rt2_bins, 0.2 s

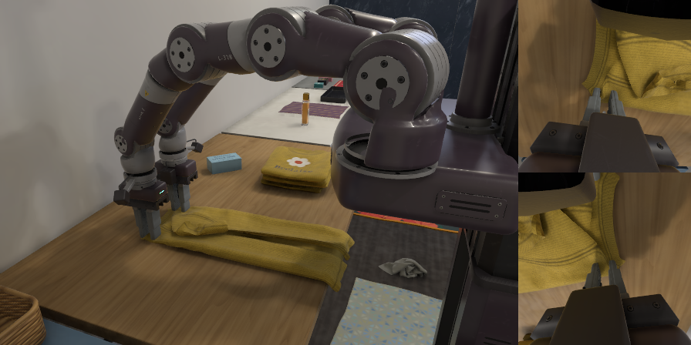R 555 -70 16, -4 0 -100, 100 -1 -4, 18. L 554 66 17, -4 0 -100, -100 1 4, 18. Base. Camera 49 708 504, 32 -86 -40, -94 -35 0

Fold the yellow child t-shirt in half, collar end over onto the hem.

0 127 128 129 128 129 128 219 127 128 127 128 130 128 219 128 128 128
